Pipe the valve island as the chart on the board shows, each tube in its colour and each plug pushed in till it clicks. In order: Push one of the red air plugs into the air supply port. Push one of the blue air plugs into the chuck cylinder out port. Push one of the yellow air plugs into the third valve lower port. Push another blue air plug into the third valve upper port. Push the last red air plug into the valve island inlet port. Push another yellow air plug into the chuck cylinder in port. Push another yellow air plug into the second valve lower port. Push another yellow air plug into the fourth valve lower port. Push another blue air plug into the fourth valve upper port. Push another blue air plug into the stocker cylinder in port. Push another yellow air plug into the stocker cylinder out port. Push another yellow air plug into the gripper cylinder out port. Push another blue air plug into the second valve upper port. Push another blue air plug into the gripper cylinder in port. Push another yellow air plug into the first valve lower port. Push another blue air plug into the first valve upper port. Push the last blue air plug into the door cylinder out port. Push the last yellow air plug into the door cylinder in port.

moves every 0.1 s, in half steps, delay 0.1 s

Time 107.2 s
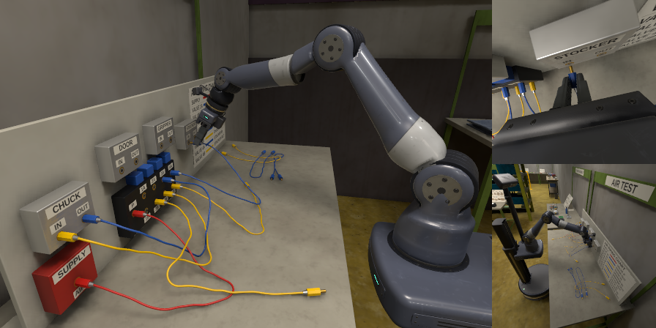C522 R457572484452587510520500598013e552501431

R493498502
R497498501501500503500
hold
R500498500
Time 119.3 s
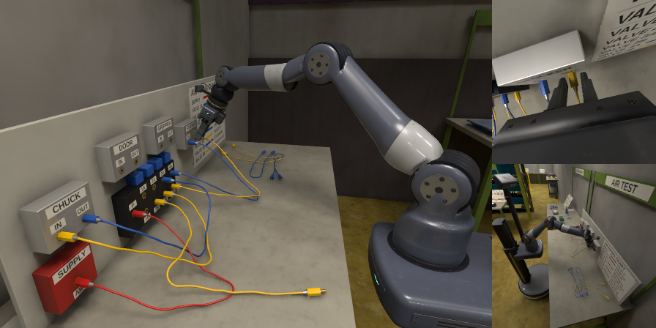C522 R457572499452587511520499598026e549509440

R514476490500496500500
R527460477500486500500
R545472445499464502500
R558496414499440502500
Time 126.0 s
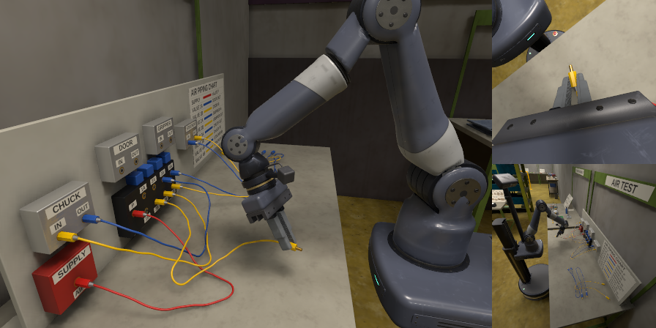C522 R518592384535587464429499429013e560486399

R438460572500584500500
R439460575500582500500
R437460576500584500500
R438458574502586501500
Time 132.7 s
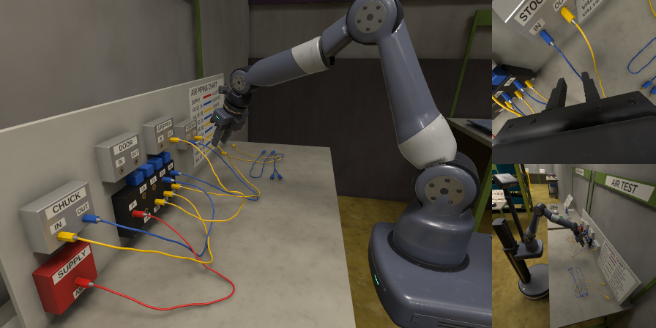C522 R481573480464587535569500572030e566487420

R569544559500538500500
R555532545500528500500
R536520531503518499500
R520510515503510499500
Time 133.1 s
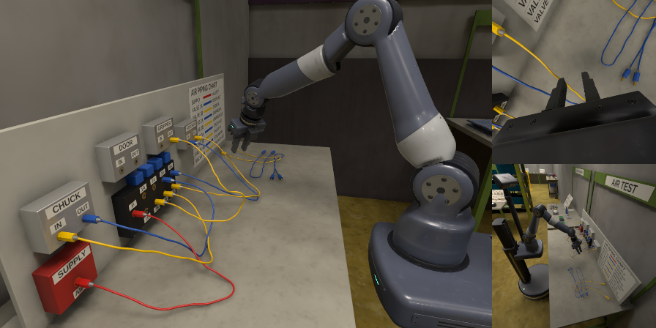C522 R495582492474587543585500553030e567488423

R507504504500504500500
R503498499
hold
hold
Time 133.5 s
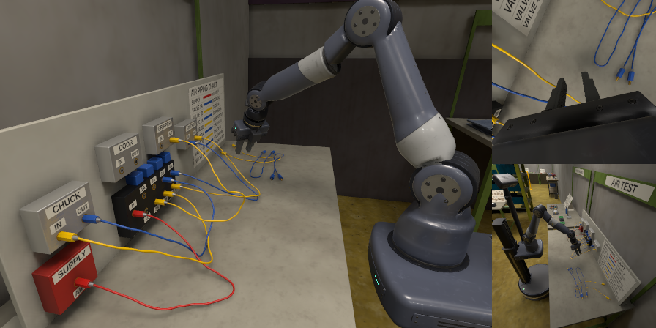C522 R495582493475587543586500551030e567488424

hold
B500497500
B500489500
B500477500
B500465500
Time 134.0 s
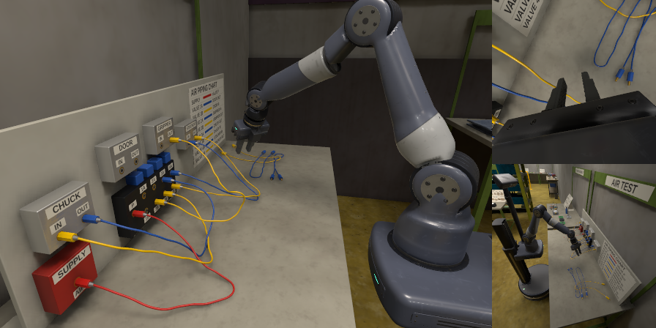C522 R496582495475587543586499551030e568488428

B500455500
B500447501
R501500503 B500441501
B500436500
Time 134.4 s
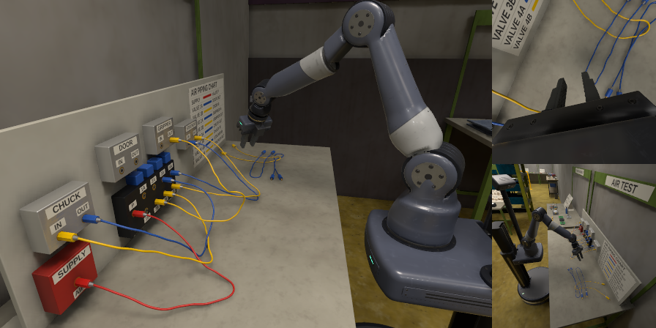C522 R500582515475587543586499552030e572488450

B499435500
B499434501
B500438500
B500443500
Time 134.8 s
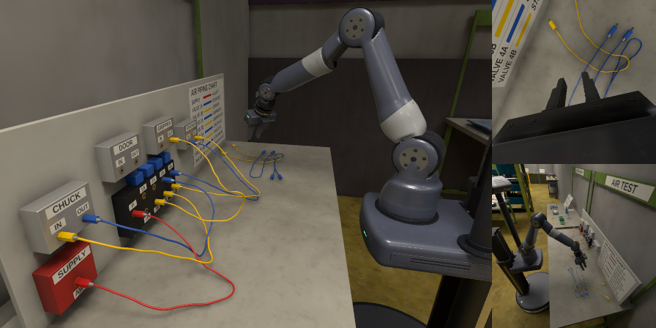C522 R506582543475587543586500552030e578488477

B500451500
B500460500
B500471500
B500482501
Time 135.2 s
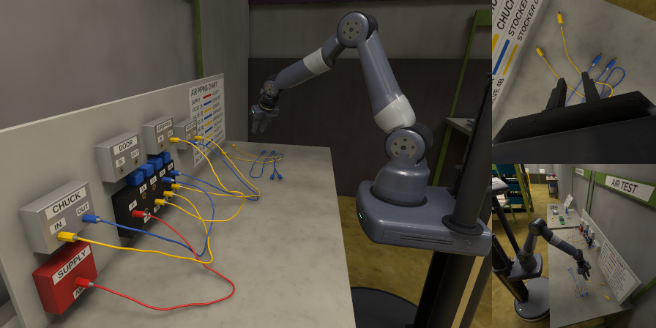C522 R510582563475587543586500552030e582488495

hold
hold
hold
hold
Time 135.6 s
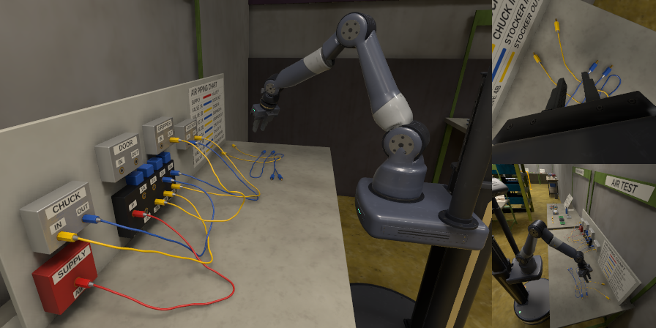C522 R510582565475587543586499552030e582488496

R506512508500518500500
R513528517500538500500
R519548525500558500500
R523560533500574500500
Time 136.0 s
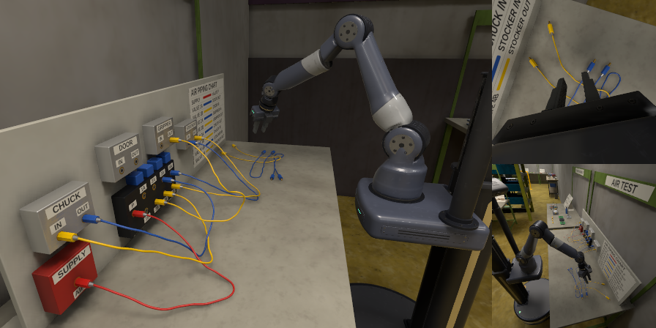C522 R512586568483587547594500535030e577491499

R523564537501582498500
R526560536501580498500
R521548526502562501500
R515532518502542501500
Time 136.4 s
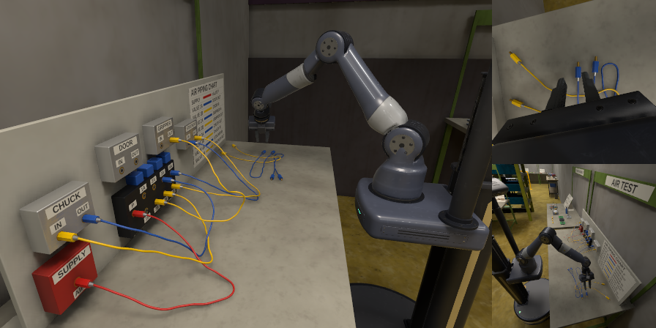C522 R517600575512587548598499478030e566504506

R508514509500522500500
hold
R503498499
hold
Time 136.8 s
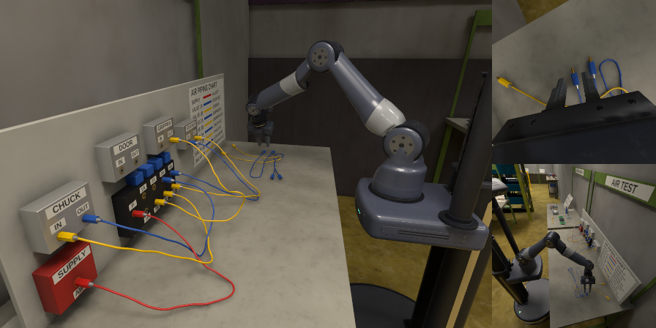C522 R518603577518587546593499465030e564506508

R502502501
R501520504502498501500
R500540506
R501544503500498500500
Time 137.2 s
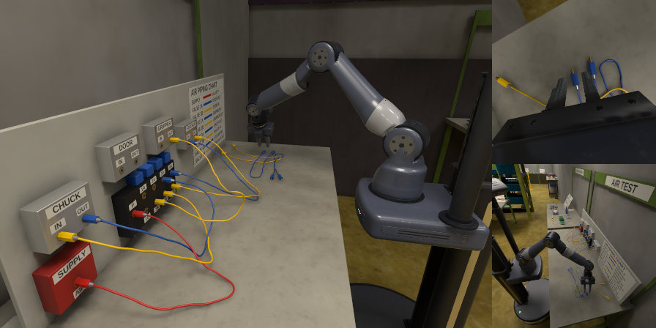C522 R518606577518586547594500465030e563508509

R502536501
R503520499
hold
hold
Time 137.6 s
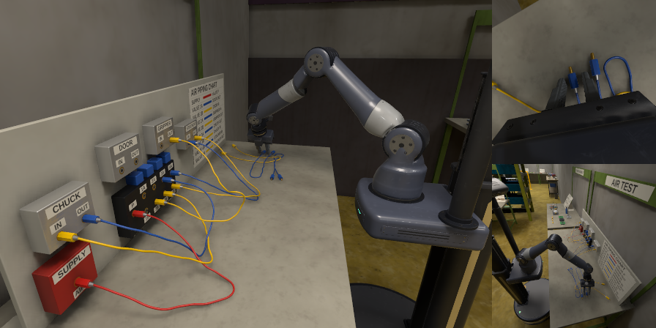C522 R518613578517586547594500466030e561511510

R503498499500500500470
hold
hold
hold
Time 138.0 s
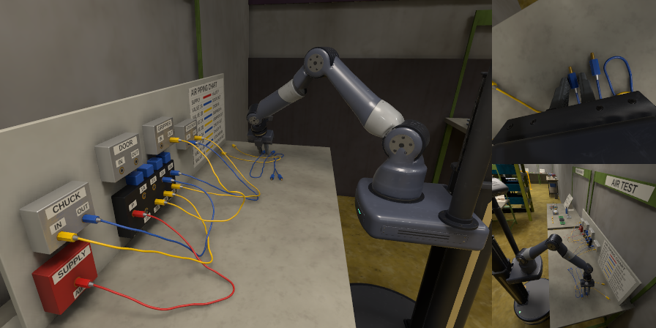C522 R518612578518586547594500466014e561511510

hold
hold
R500494500
R500476500
R500454500
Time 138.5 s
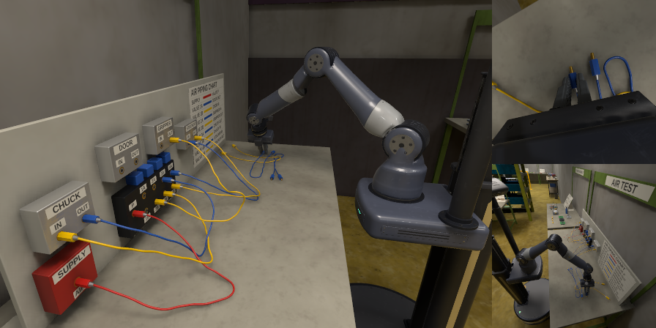C522 R518611578518586547594499466013e562510510

R503446499
R503450499
R502470501
hold
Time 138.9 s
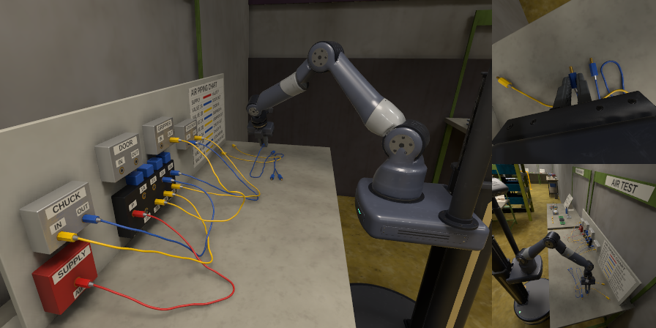C522 R518601578517586547594500466013e565506508

hold
hold
R496482480500492500500
R491460457500484500500
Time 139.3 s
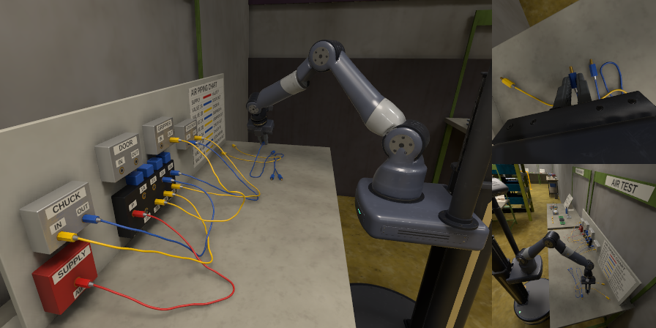C522 R517599575516586548595499470013e565505507

R486436434500476500500
R482422420500470500500
R481414412500466500500
R480414409500466500500
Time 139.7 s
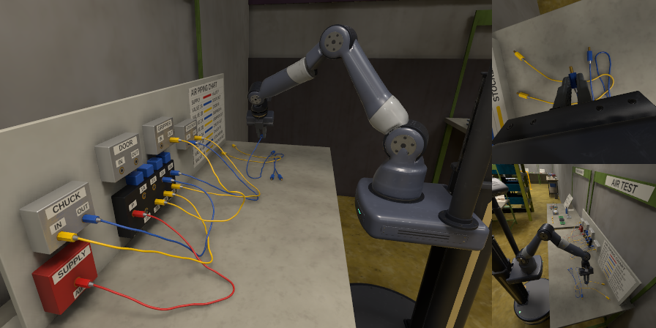C522 R513585560506586550599500489013e573492494

R478414408498464499500
R479414411498466499500
R480414409500466500500
R478416406500464500500
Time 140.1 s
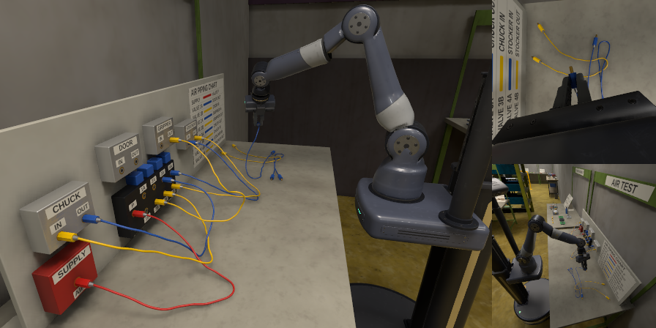C522 R508564538491586550598499518013e584483482

R475422403498464499500
R472428400498464499500
R469440395498464499500
R465450389499464502500
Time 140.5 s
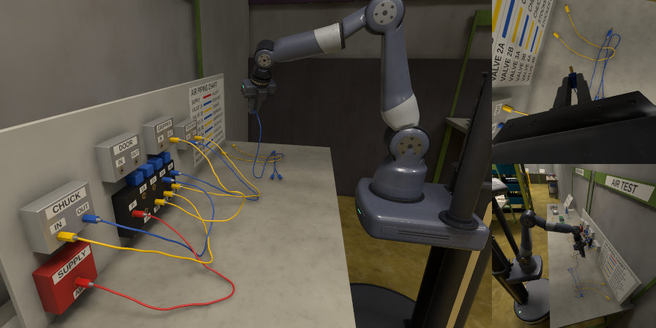C522 R503551519480586546591499541013e593478473

R462466386499466502500
R460476384500466500500
R459484381498466499500
R459490381498466499500
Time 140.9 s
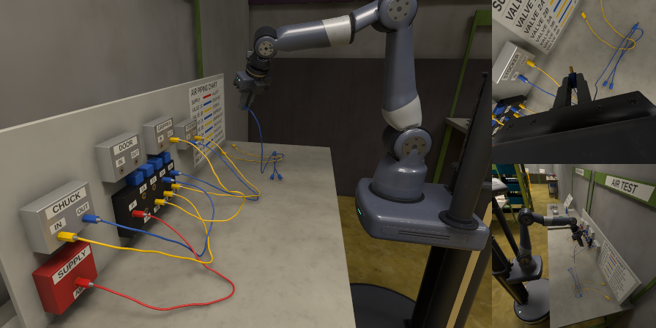C522 R493545490468586539576499565013e595478468

R459494381498466499500
R459492381499466502500
R457492381499466502500
R459492381498466499500
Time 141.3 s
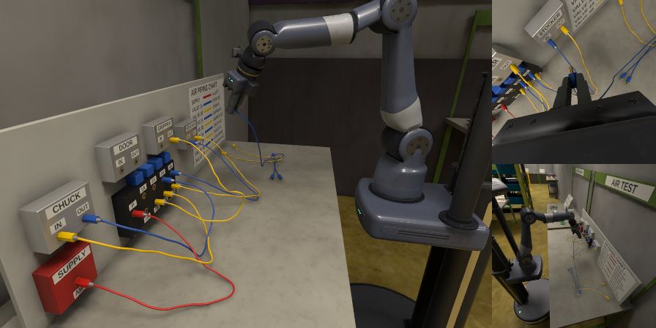C522 R484543464459586530557499582013e590479462

R459492381498466499500
R459494383499468502500
R456500384499468502500
R455508388497468501500
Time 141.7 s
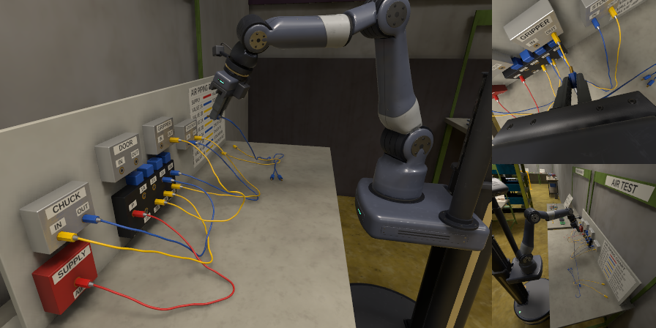C522 R476542441454586520538499592013e582483455

R449526399498472499500
R445548412498476499500
R444574441499484502500
R445590469499492502500
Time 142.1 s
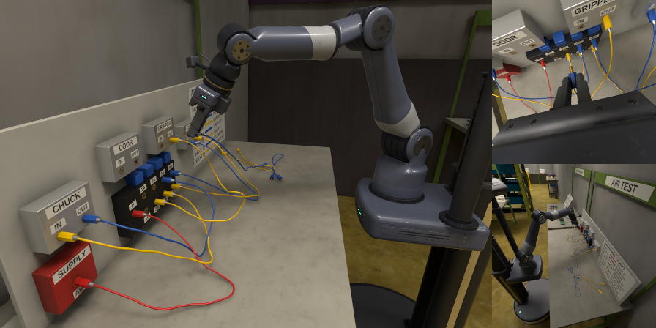C522 R464553422451587512521499598013e570492447

R449596487
R454598498
R463592503
R469584505
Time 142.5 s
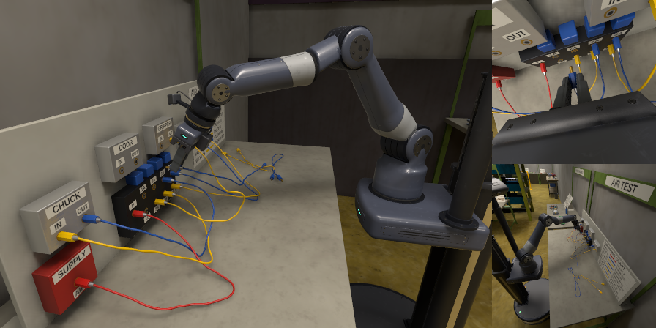C522 R453576420451587511520499598013e558503443

R480566504
R488550504
R495526503
R499508502
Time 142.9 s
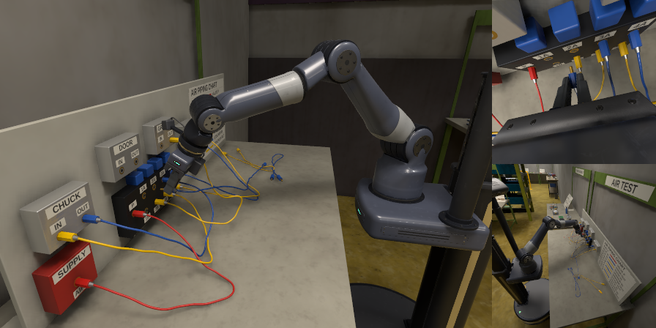C522 R449585421451587511520499598013e553508442

hold
hold
hold
hold
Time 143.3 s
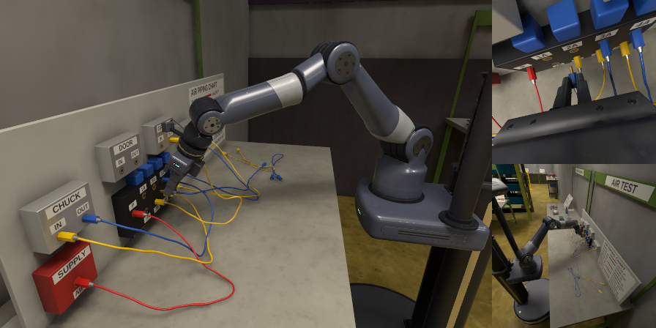C522 R450585421451587511520499598013e553508442

R503496503
hold
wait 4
R494496511
R487494519
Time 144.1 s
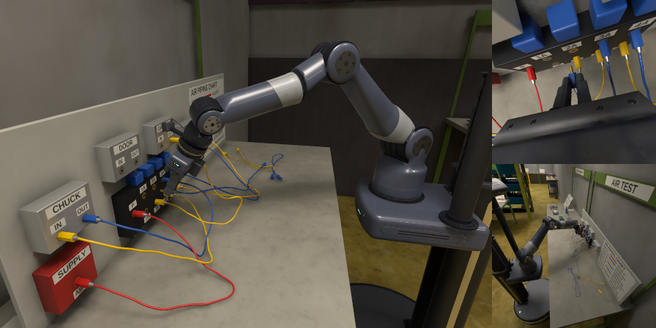C522 R449585421451586511520499598013e553508443

R484496522
R486496516
R488498511
R487498506
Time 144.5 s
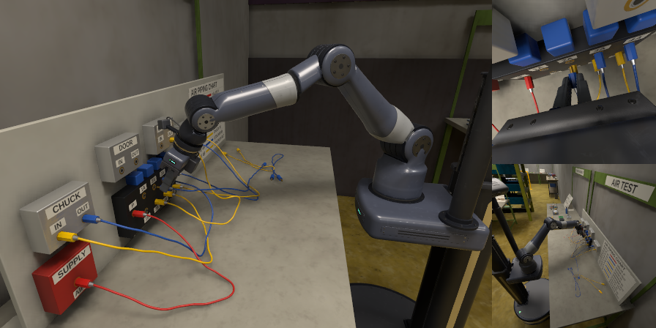C522 R445585425451587511520499598013e551510444

R488498504
R488498504
R492496504499498502500
hold
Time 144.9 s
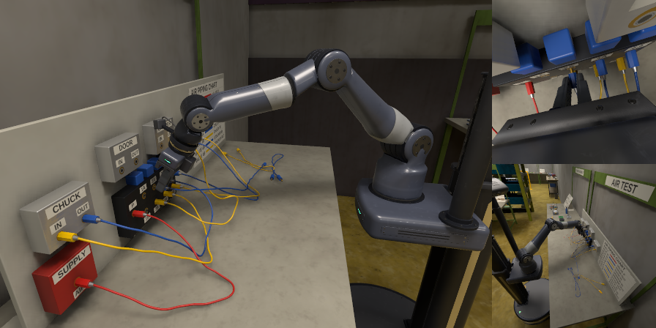C522 R443585425451587511520499598013e549513444

hold
hold
R492498504
R488498504
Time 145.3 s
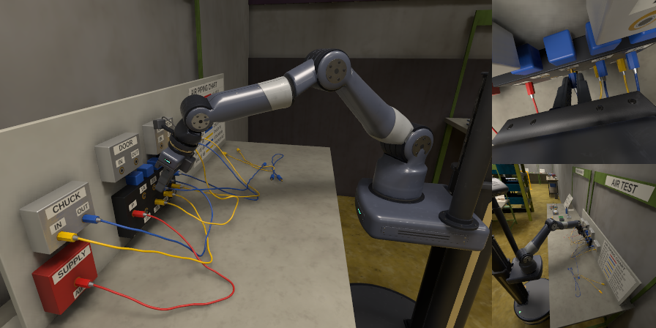C522 R442585425451587510520499598013e549513444

R484498505
R481498506
hold
hold
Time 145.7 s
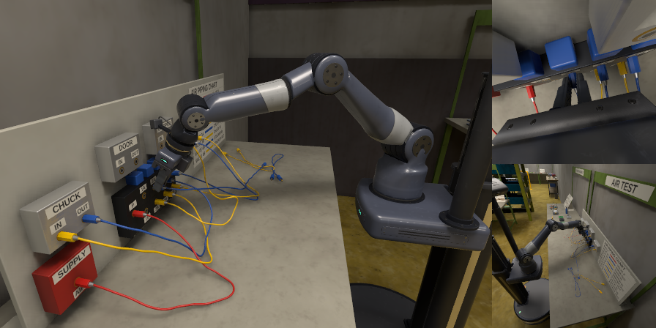C522 R441585426452587510520499598013e548515444

R497498501
R506498500
R508496501
hold
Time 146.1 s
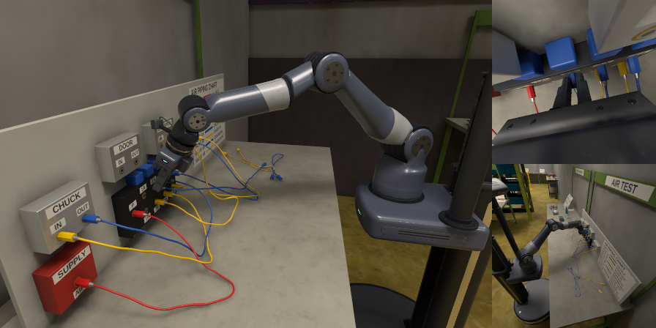C522 R441585426450586510519499598013e548514444

hold
R504496501500502500515
R501496503501502498513
hold
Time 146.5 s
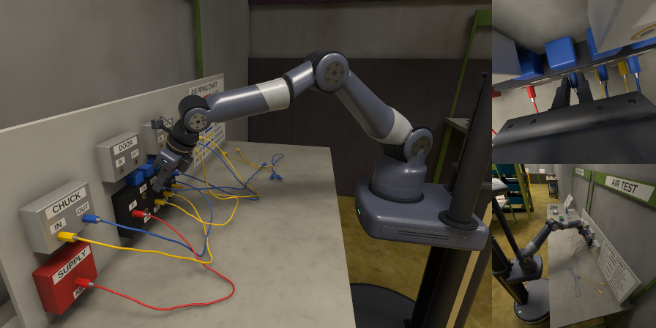C522 R441584426451586511520499598026e548514444

R501496503500500500505
R515476501498500499500
R531454502497502495500
R558440511497508484500
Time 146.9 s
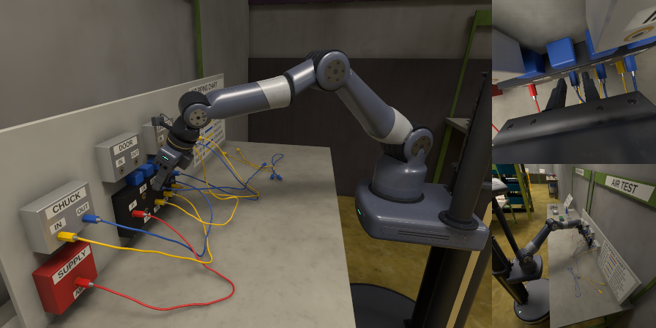C522 R444580426452587510521500598030e551511445

R584438519493514470500
R601440533489520463500
R610448545488524460500
R605462566488532467500
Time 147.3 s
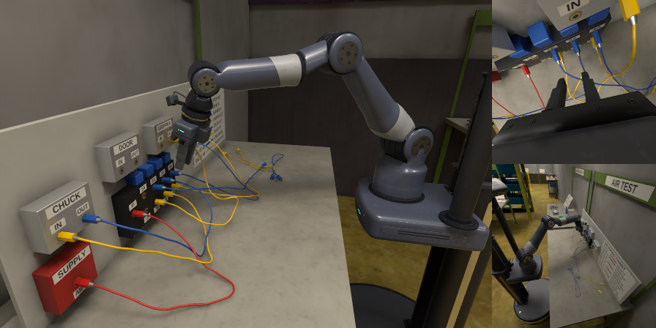C522 R464568432476597509534500594030e558500450

R594476586488540473500
R582492603489544482500
R570504612494548487500
R558514618498548493500
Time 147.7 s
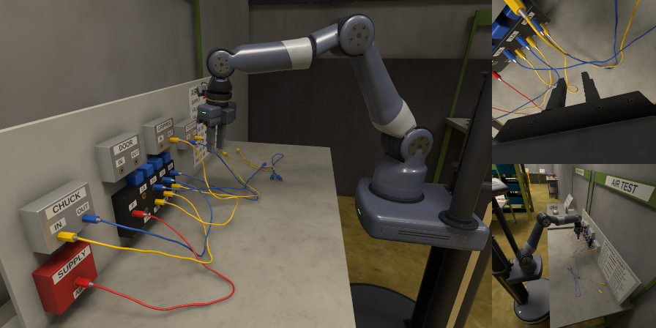C522 R483566456493600506565500576030e568491460

R551518620499550496500
R547520619501550498500
R545520618500548500500
R546522623500548500500
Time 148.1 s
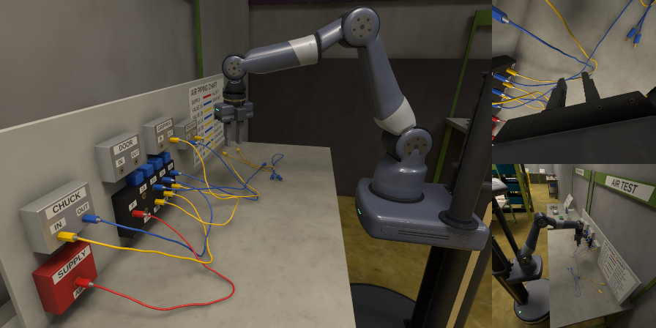C522 R491571478496600508586500552030e574487469

R545520620500548500500
R545522618503548499500
R545524618504548499500
R546528616508548501500
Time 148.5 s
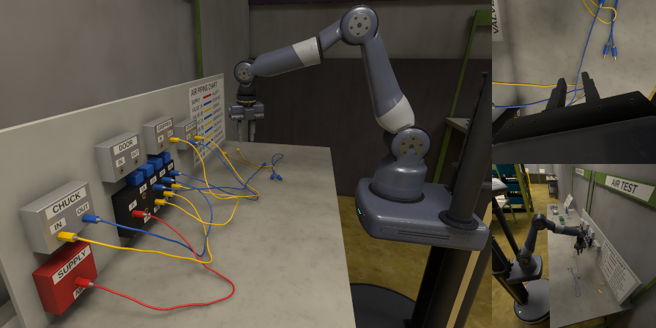C522 R500576504499600509598499518030e576486478

R546536614513546500500
R548546609523544499500
R549558600533542496500
R544570582544534494500
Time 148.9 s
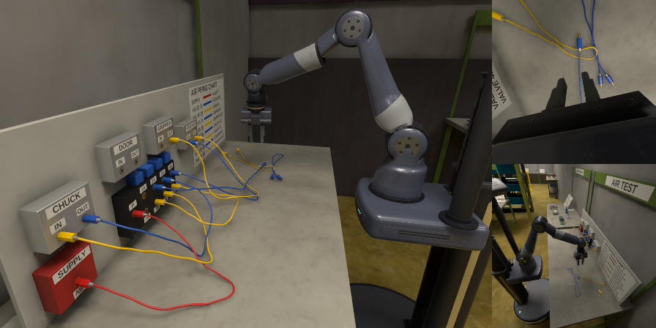C522 R511586527505597524599499484030e575488485

R538580563550526489500
R525572538537516491500
R513554519520508496500
R506528506509502499500
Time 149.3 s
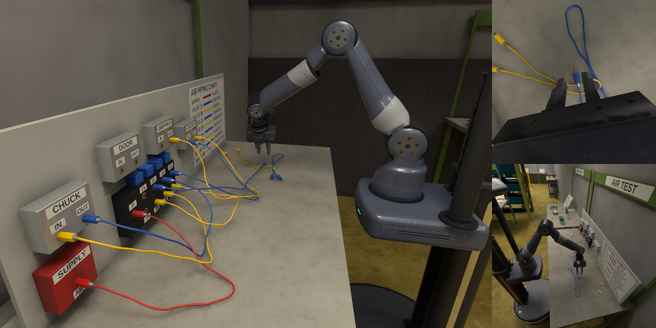C522 R516602538515587547595500469030e567494488

R502510501
hold
hold
hold
hold
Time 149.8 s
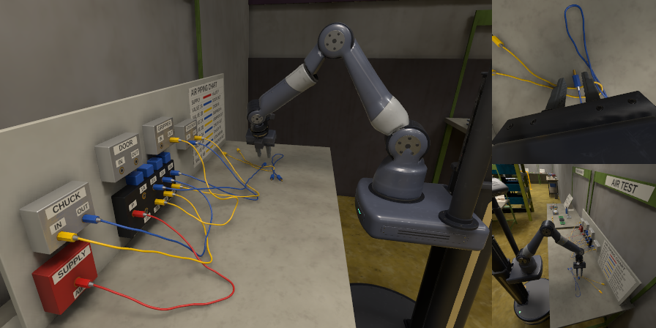C522 R516602538515587548595500470030e566495488

R501498498
hold
R501500498
hold
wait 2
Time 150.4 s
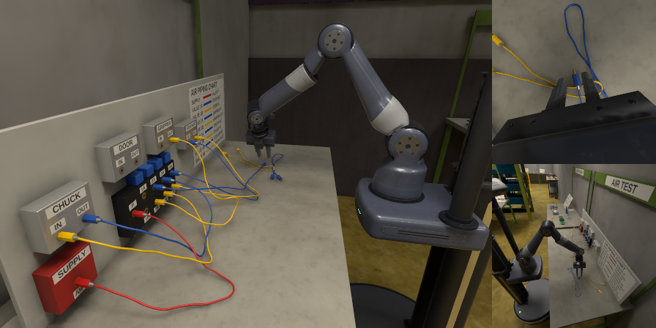C522 R516602537515587548595500470030e565495487

R503498503493500502490
R504500508488500504500
R502510507491500503500
R501522503
R503526499
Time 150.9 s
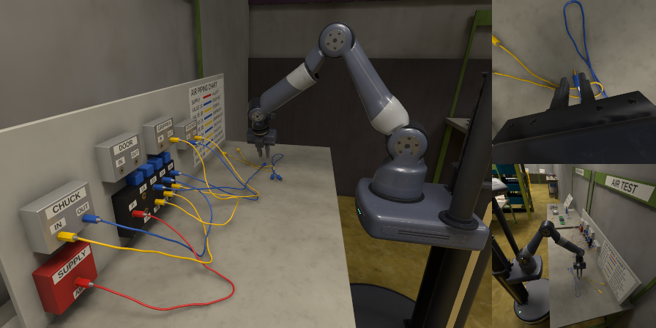C522 R516605538514590542595499470020e566496490

R503522499
R503514499
hold
hold
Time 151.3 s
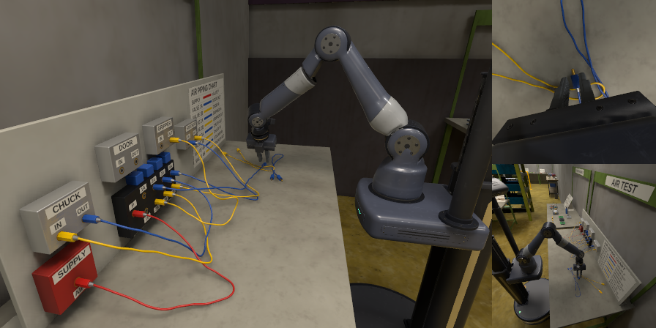C522 R516608538514590542595499470020e564497490

hold
R500508500
R500518500
R503520499
R503518499500500500480
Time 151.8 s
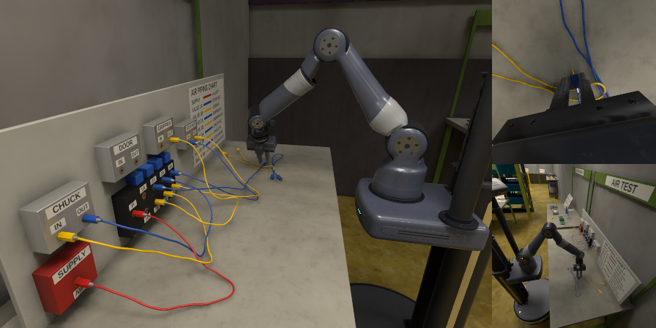C522 R516611538514590542595499470020e563499491

R503510499
hold
R504500499
R504496499
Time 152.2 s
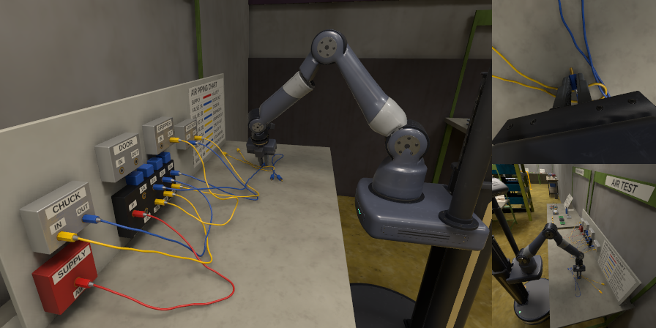C522 R516613538514590542595499470013e562499491

R502476501502500501500
R500454500504500499500
R500448500507500498500
R502452501509500497500
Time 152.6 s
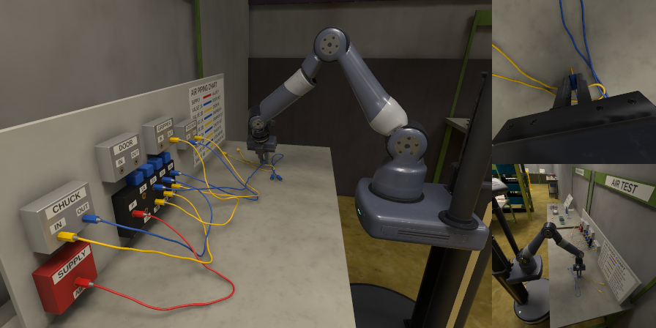C522 R517606538514589544595500470013e565496489

R502472501
R502488501503500499500
hold
hold
